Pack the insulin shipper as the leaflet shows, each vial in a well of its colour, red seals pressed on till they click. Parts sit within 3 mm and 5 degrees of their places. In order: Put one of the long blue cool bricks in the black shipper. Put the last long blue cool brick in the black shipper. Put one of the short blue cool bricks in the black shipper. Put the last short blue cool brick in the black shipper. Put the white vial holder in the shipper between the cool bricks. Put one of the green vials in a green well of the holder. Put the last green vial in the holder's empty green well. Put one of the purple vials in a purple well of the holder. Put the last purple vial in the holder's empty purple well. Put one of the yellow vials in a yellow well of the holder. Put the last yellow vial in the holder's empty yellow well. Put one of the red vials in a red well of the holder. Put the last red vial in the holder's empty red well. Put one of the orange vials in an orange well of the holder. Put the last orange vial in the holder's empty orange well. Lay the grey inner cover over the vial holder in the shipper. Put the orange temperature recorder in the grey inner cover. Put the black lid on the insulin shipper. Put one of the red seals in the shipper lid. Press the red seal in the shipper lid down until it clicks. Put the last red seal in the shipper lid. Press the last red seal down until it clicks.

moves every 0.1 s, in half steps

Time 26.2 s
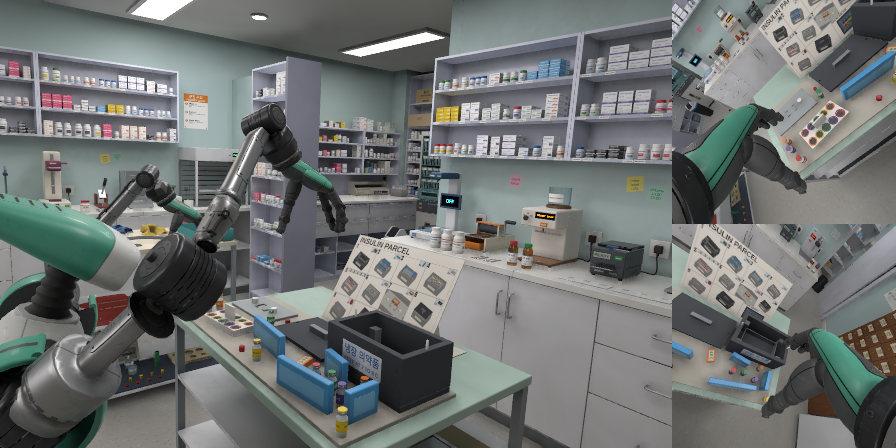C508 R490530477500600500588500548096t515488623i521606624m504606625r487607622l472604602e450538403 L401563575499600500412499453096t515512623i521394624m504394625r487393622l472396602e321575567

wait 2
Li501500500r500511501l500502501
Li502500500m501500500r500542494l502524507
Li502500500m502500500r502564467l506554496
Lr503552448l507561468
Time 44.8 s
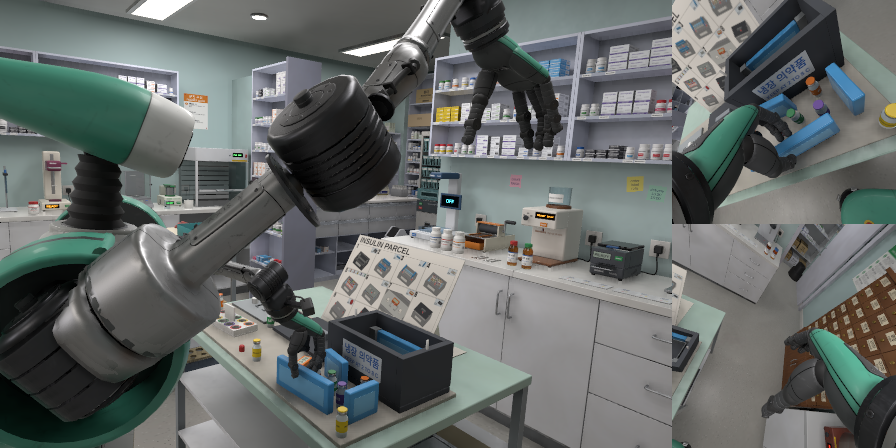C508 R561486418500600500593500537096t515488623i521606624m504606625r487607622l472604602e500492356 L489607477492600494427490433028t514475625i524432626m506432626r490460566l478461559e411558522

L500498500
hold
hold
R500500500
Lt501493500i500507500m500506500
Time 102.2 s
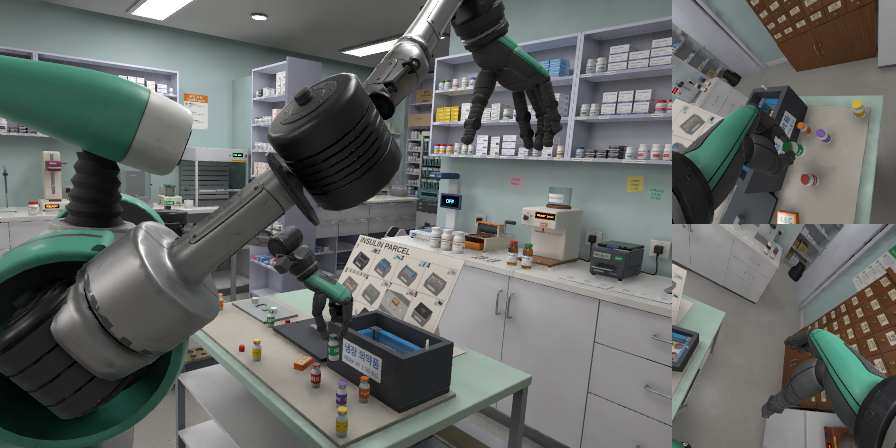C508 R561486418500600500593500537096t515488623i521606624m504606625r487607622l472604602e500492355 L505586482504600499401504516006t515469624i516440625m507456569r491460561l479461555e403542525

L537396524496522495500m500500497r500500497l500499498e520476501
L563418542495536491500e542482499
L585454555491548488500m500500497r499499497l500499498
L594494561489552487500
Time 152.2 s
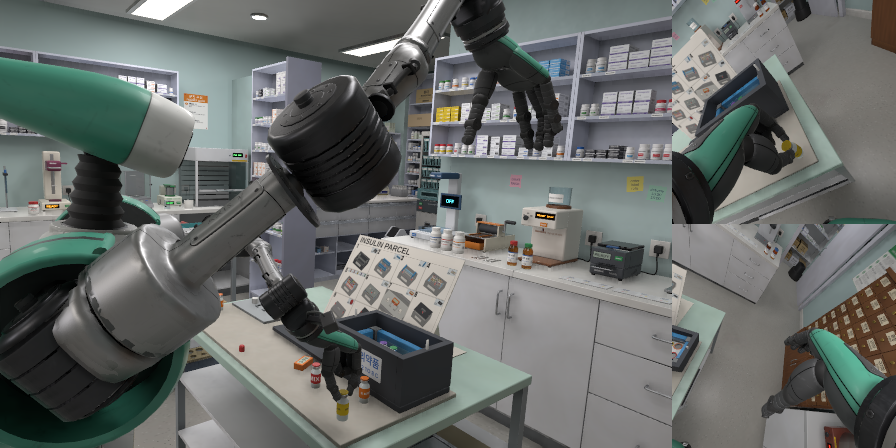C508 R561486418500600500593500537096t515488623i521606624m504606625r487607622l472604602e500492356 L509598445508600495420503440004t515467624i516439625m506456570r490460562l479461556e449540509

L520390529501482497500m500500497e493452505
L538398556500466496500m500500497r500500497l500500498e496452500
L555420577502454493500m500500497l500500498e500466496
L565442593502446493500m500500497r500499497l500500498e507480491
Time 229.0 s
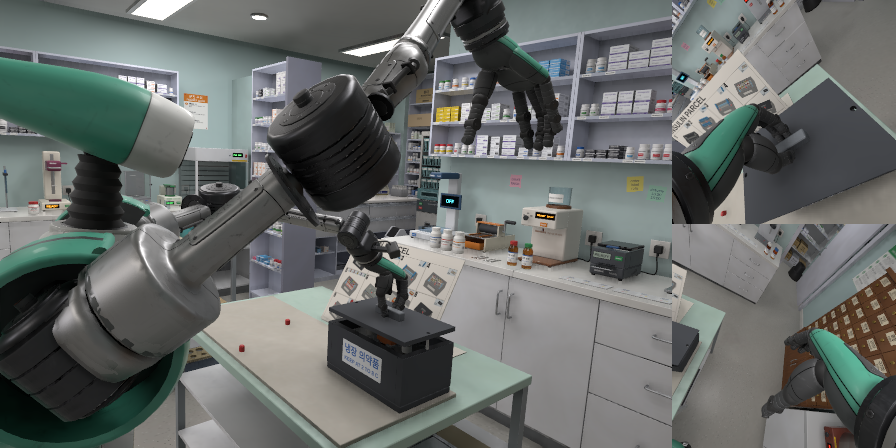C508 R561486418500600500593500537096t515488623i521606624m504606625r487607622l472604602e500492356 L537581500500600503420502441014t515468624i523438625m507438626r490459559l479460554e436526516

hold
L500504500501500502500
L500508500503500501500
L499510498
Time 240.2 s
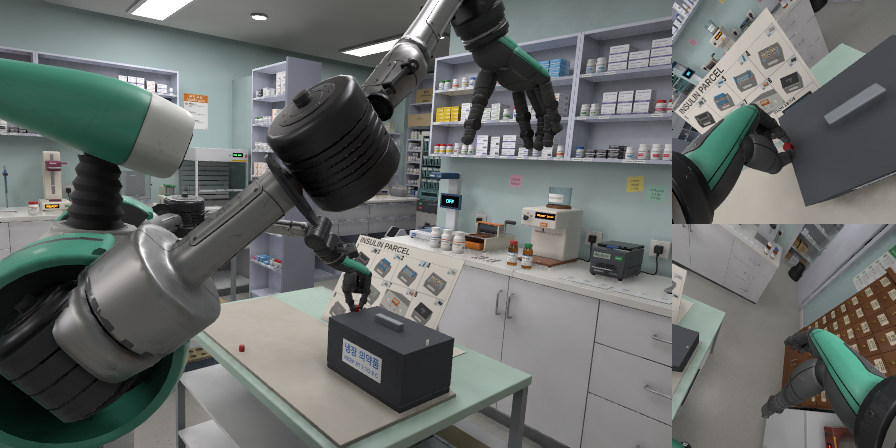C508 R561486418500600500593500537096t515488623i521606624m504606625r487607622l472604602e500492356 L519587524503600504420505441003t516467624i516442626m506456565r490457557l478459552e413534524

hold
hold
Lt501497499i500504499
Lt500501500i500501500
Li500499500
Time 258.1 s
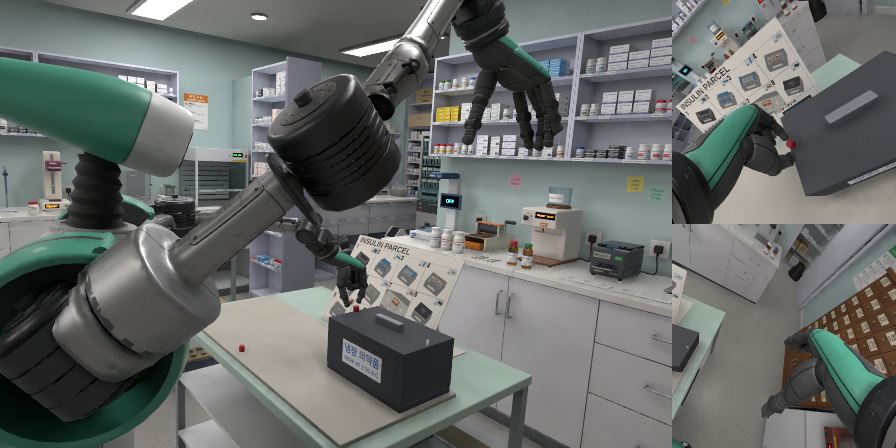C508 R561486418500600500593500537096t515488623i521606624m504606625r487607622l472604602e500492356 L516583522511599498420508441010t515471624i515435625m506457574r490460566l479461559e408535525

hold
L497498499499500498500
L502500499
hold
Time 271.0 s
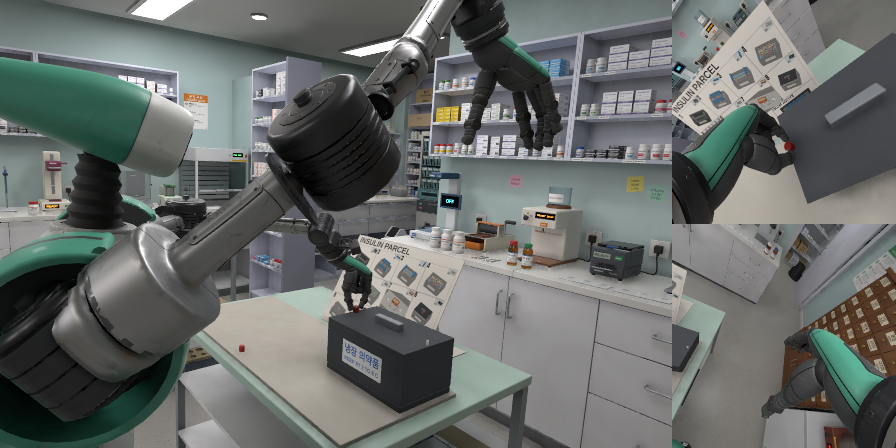C508 R561486418500600500593500537096t515488623i521606624m504606625r487607622l472604602e500492356 L519586524499600500419499441008t515470624i515436626m507457568r490460561l478459555e415535524

L498496501m500500504r500500503l500500502
L500480500i500500499m499500505r500499503
L492464501m499500502r500500502l500500502
L453466505500504500500m500500502r500500502e453490505
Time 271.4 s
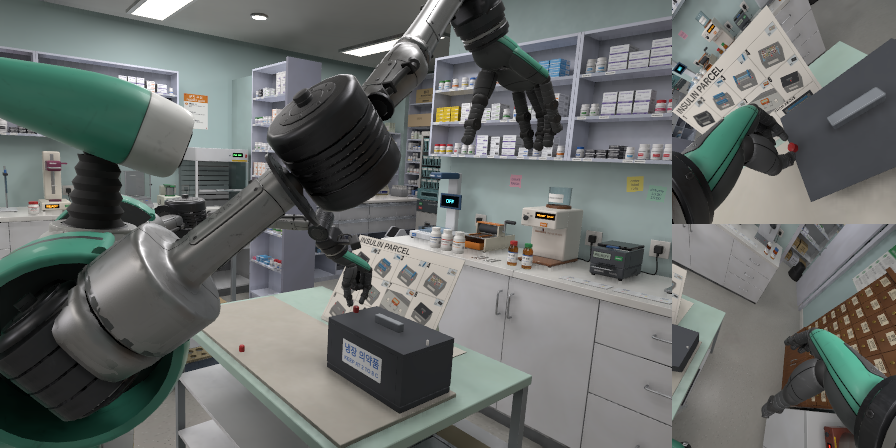C508 R561486418500600500593500537096t515488623i521606624m504606625r487607622l472604602e500492356 L518583524499600500419499441009t515471624i515435625m506457572r490459564l478459557e414535524

L408482511500510500500m500500502r500501502l501501503
L382508515500512500500
L371536515500514500500
L369552516498514501500
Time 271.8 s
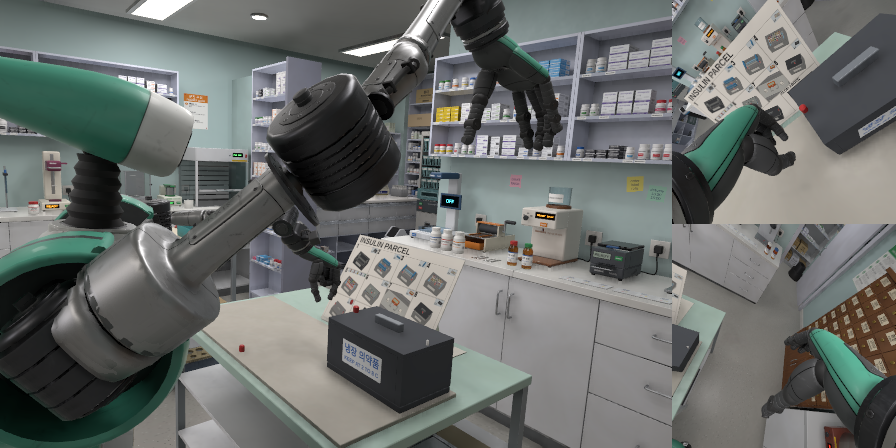C508 R561486418500600500593500537096t515488623i521606624m504606625r487607622l472604602e500492355 L495584527500600500415500448009t515471624i515435625m506457574r490460566l479460560e389537523

L372558517498514501500
L375558515500514500500e374520443
L375558515501512502500e385520433
L377560515499512503500e392512423
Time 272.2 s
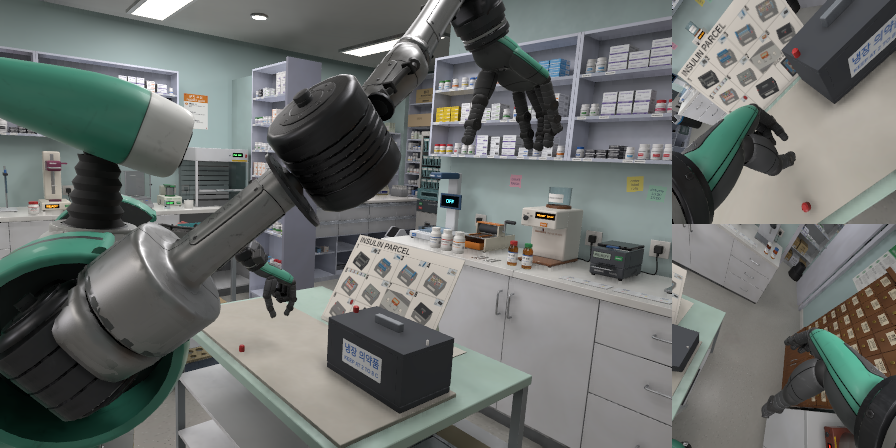C508 R561486418500600500593500537096t515488623i521606624m504606625r487607622l472604602e500492356 L468596530500600500410500456009t515471624i515435625m506457574r490460566l479460560e361542511

L383560514498512501500e410506421
L408554511498510501500
L439544508500506500500
L470524505
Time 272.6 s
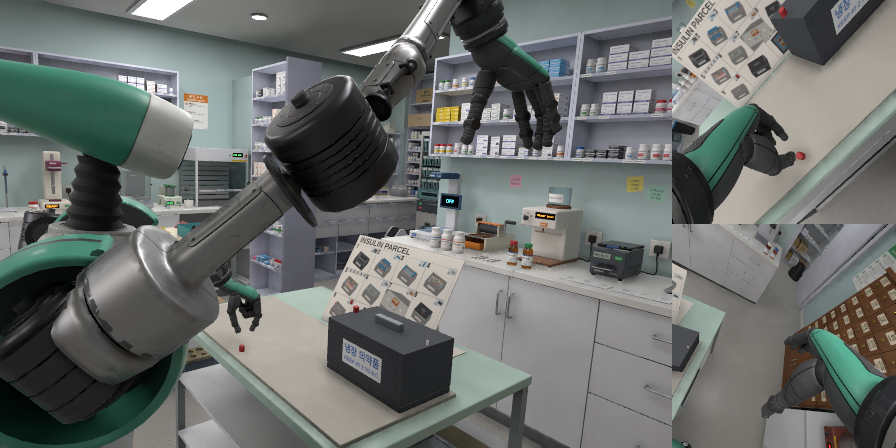C508 R561486418500600500593500537096t515488623i521606624m504606625r487607622l472604602e500492356 L448608532500600500407500463009t515471624i515435625m506457574r490460566l479460560e347543497

hold
hold
hold
L501526502499502503500t500503500i500498500
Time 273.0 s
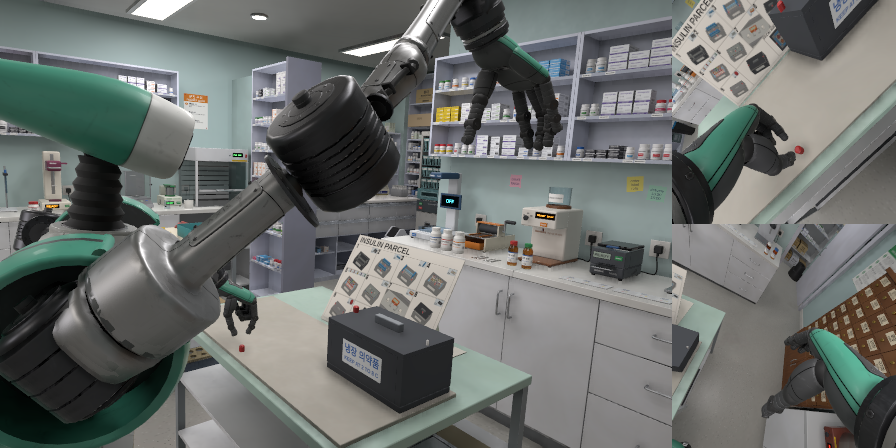C508 R561486418500600500593500537096t515488623i521606624m504606625r487607622l472604602e500492356 L447609532500600500407500463009t515471624i515435625m506457574r490460566l479460560e346542496

L501550502
L500550500t500502500
L500534500e505506507
L500516500e501508502
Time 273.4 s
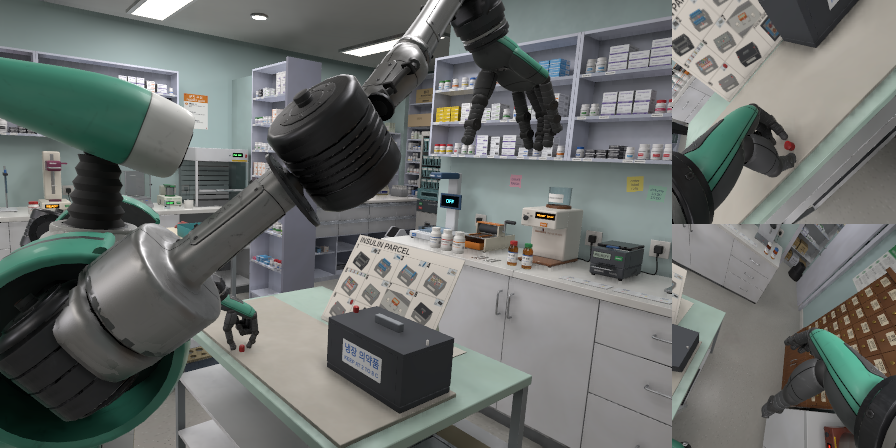C508 R561486418500600500593500537096t515488623i521606624m504606625r487607622l472604602e500492356 L447619533499600499407499464013t515473624i515433625m506457574r490460566l479460560e348543499

hold
hold
hold
Lt500497500i500502500
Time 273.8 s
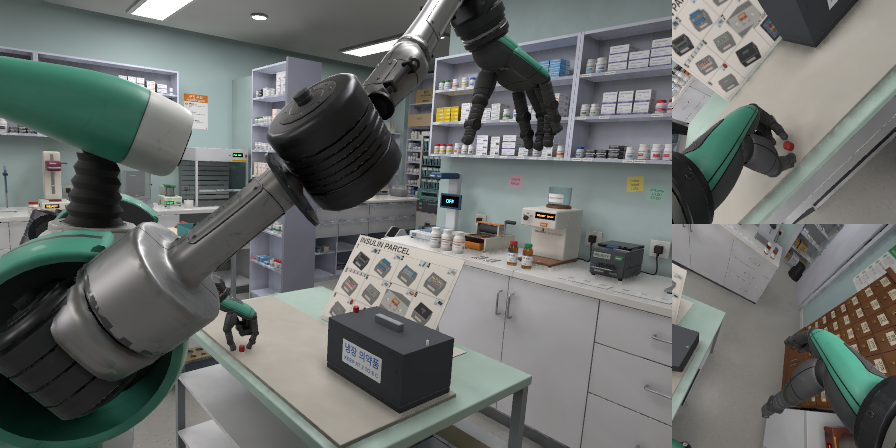C508 R561486418500600500593500537096t515488623i521606624m504606625r487607622l472604602e500492355 L447619532499600499407499464013t515473624i515433625m506457574r490460566l479460560e348543499

L500500500t500494500i500504500
hold
Lt500495500i500504500
Lt500496500i500504500
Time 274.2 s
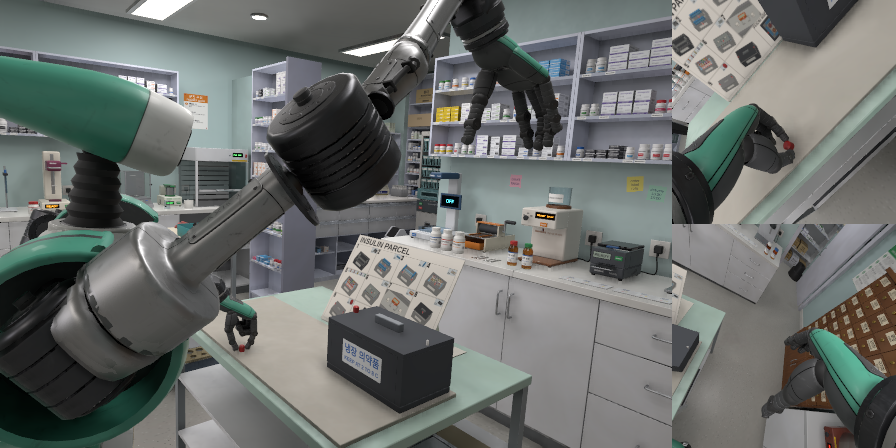C508 R561486418500600500593500537096t515488623i521606624m504606625r487607622l472604602e500492355 L447619532499600499407499464004t515467624i515438625m506457574r490460566l479460560e348543499

Lt500496500i500504500
Lt500499500i500501500
Lt501496499i501504499m500500499l500500499
Lt501493498i501507498m500500497r500500497l500500497
hold
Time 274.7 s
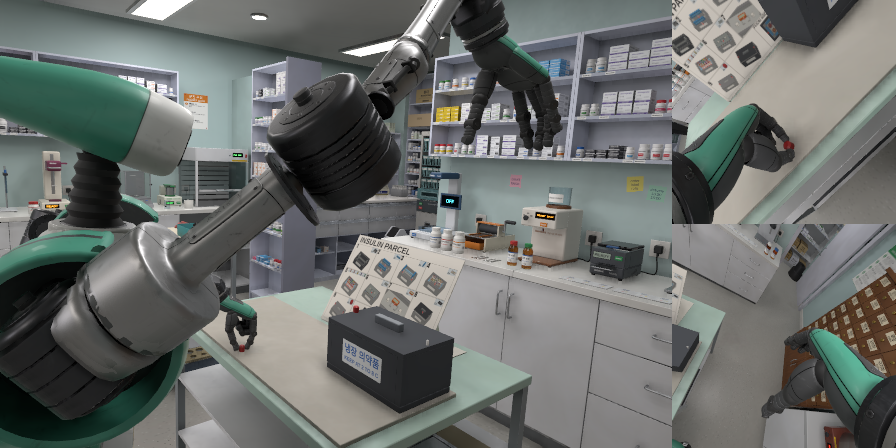C508 R561486418500600500593500537096t515488623i521606624m504606625r487607622l472604602e500492355 L447619532499600499407499464002t515465625i516439625m506457573r490460565l479460559e348543499

L500498500t501492498i501508498m500500497r500500497
L500484500i501507498m500500497r500500497l501499498
L502464499m500500497l501499498
L511430494m500500497r500500497l500499498
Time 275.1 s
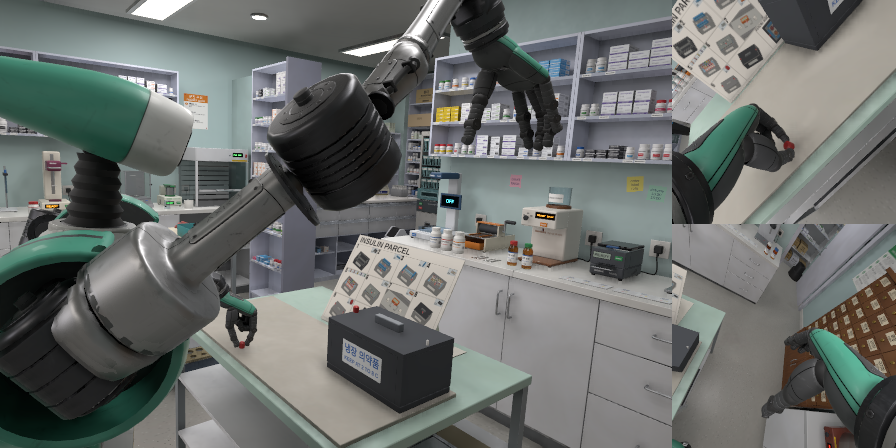C508 R561486418500600500593500537096t515488623i521606624m504606625r487607622l472604602e500492355 L447615532499600499407499464002t515465625i516440625m506457570r491460561l479460556e348542498

L527402486e497500499
L557400470m500500497r499499498l500500498e520504524
L584414455e550502552
L604434448500500500500e574496570
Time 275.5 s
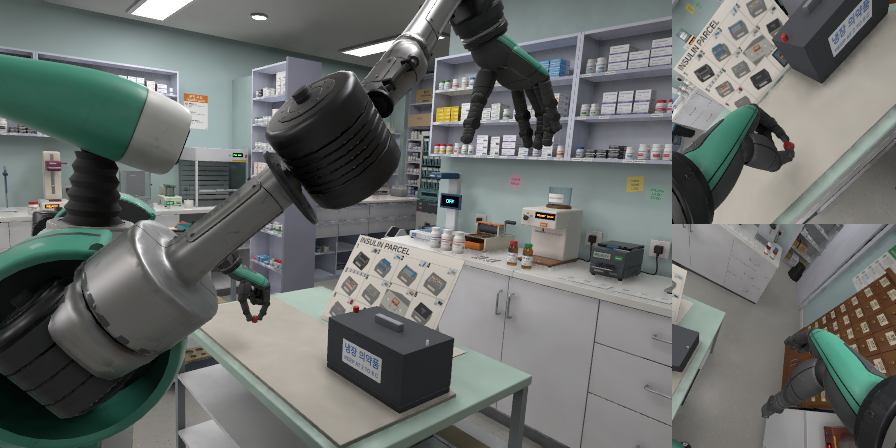C508 R560486417500600500593500537096t515488623i521606624m504606625r487607622l472604602e500491355 L458595526499600499407499464002t515465625i516440625m506456566r490460559l479459554e352542504

L613450442m500499498r500499499l500499499e598492576
L618458440
L618466438
L618468438
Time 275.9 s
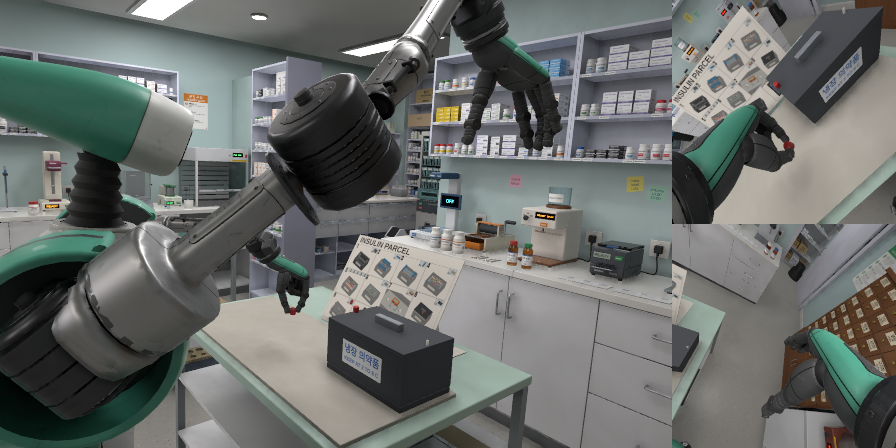C508 R561486418500600500593500537096t515488623i521606624m504606625r487607622l472604602e500492355 L483586514499600499407499464002t515465625i516440625m507455565r490459558l478458553e376539519

L617468436
L620468437
L620470437
L619470436e638476490
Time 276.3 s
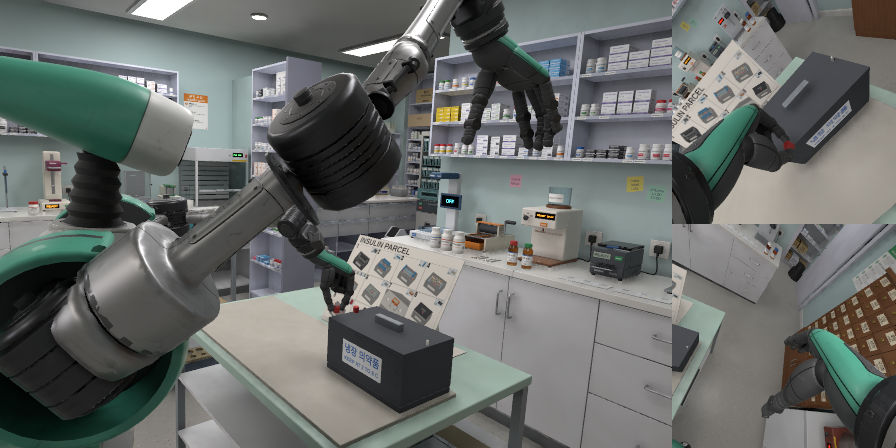C508 R561486418500600500593500537096t515488623i521606624m504606625r487607622l472604602e500492355 L509579501499600499407498464002t515465625i516440625m507455565r490459558l478458553e407535525

Re501500502 L617470436e632472476
L618472438e625478463
L620474437e622480449
L617496436e616490439
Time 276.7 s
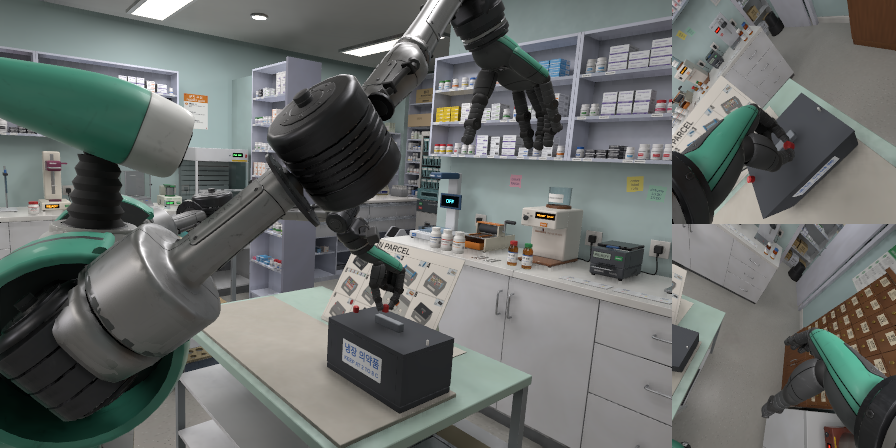C508 R561486418500600500593500537096t515488623i521606624m504606625r487607622l472604602e500492356 L535574487498600500407498464002t515465625i516440625m507455565r490459558l478458553e436530517

L610510441e605496432
L579532459
L543544479
L518532495
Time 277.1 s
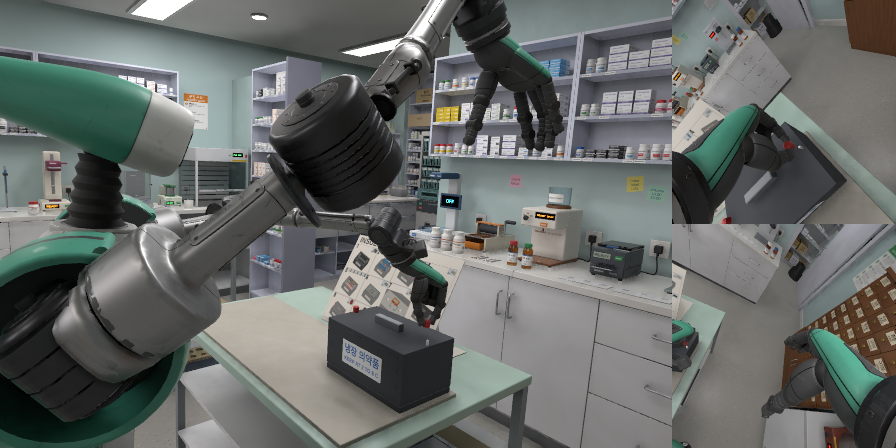C508 R561486417500600500593500537096t515488623i521606624m504606625r487607622l472604602e500492355 L553579478498600500407498463002t515465625i516440625m507455565r490459558l478458553e453531506

L503512501
hold
hold
L498514501
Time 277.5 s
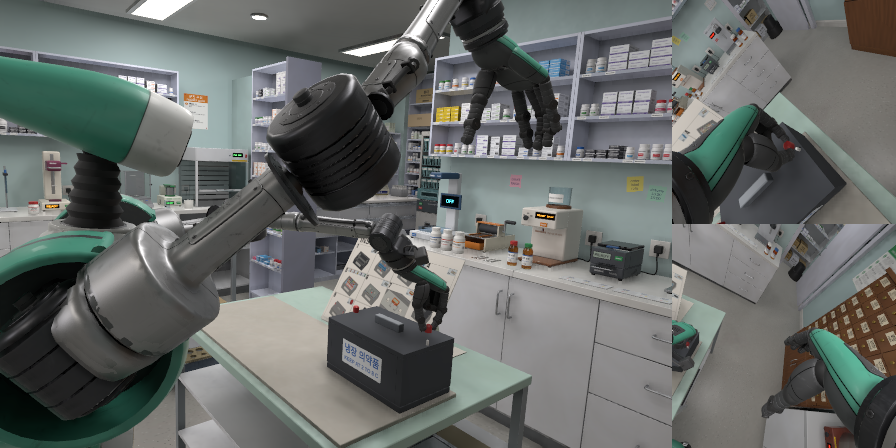C508 R561486418500600500593500537096t515488623i521606624m504606625r487607622l472604602e500492355 L554580478499600500407499464002t515465625i516440625m507455565r490459558l478458553e453532505

L497526499
L499522498
L499510498501500497500
L499506498
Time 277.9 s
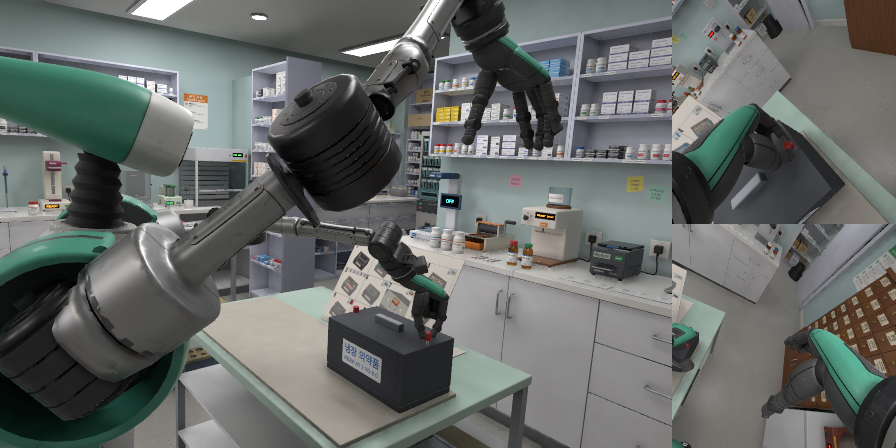C508 R561486418500600500593500537096t515488623i521606624m504606625r487607622l472604602e500492355 L554585477500600500407500464002t515465625i516440625m507455565r490459558l478458553e453534506

L500506500
L500510500
L500512500
hold
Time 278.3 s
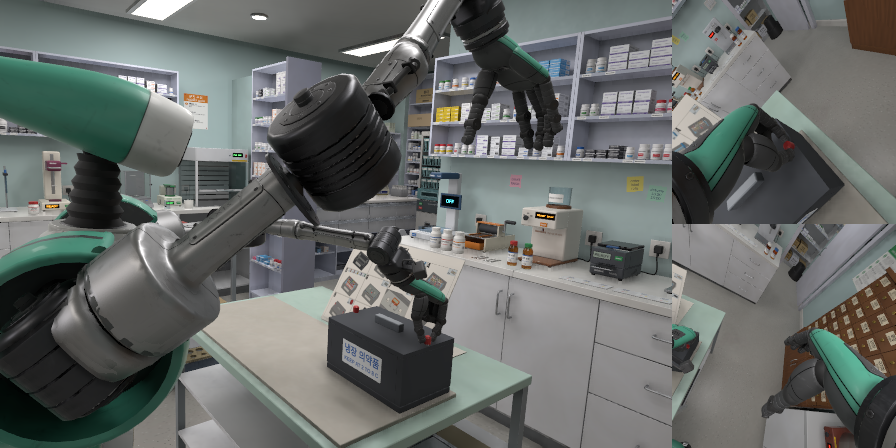C508 R561486418500600500593500537096t515488623i521606624m504606625r487607622l472604602e500492355 L554587477500600500407500464002t515465625i516440625m507455565r490459558l478458553e453535506

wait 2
Lt500496499i500504499
Lt500501500i500501500
Li500499500
Lt500502500i500498500
Lt500502500i500498500
Lt500503500i500497500
Lt500504500m500500502r500500501l500501501
